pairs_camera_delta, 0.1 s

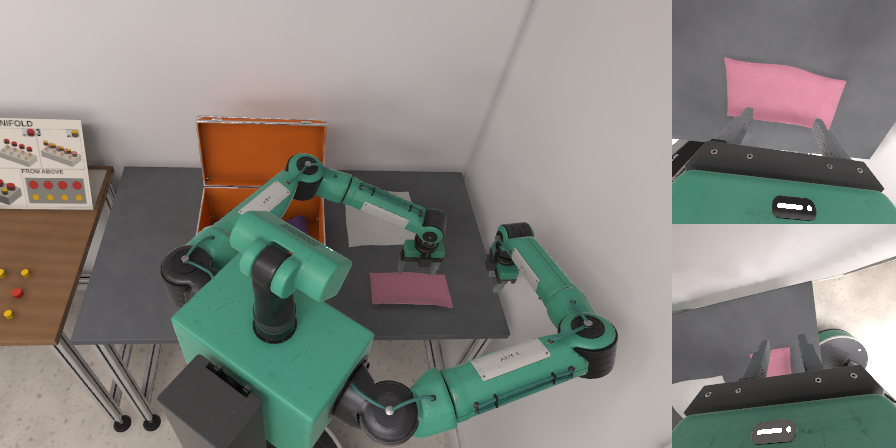R 457 164 1423, 1 63 78, 1 77 -63, 42. L 244 139 1495, -7 64 76, 100 3 7, 89. Base. Camera 1329, 8 -64 -77

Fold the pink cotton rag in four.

R: position x=+0 y=+0 z=+0 rotation rx=+0.1 ry=+0.0 rz=+0.0 | L: position x=+0 y=+2 z=+3 | base forward=+0 left=+0 turn_left=+0.0
